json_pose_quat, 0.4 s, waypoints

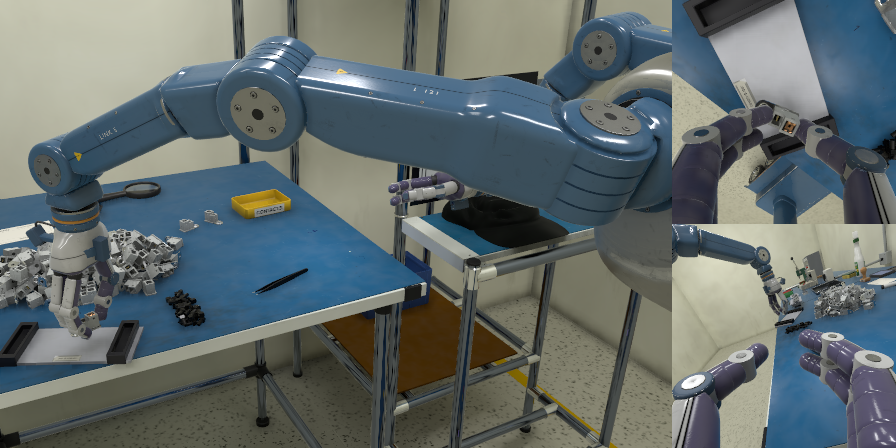R 582 108 134, 0 100 -1, 95 0 -32, 27, tips 0 -23 146, 12 21 147, -12 21 146. L 545 654 54, 4 0 -100, 65 -76 3, 22, tips 0 17 146, 12 -17 147, -12 -27 147. Camera -349 734 564, 81 -43 -40, -46 -89 1
{"right": {"position": [0.582, 0.108, 0.134], "rotation": [0.572, -0.575, -0.416, -0.411], "gripper": 0.027, "thumb": [0.000, -0.023, 0.146], "index": [0.012, 0.021, 0.147], "middle": [-0.012, 0.021, 0.146]}, "left": {"position": [0.545, 0.654, 0.054], "rotation": [0.007, 0.938, 0.347, 0.019], "gripper": 0.022, "thumb": [0.000, 0.017, 0.146], "index": [0.012, -0.017, 0.147], "middle": [-0.012, -0.027, 0.147]}}

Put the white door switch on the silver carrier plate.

{"right": {"position": [0.582, 0.107, 0.134]}, "left": {"position": [0.546, 0.655, 0.049], "rotation": [0.005, 0.937, 0.349, 0.024], "gripper": 0.007, "thumb": [0.000, 0.012, 0.144], "index": [0.012, -0.008, 0.144], "middle": [-0.012, -0.026, 0.146]}}
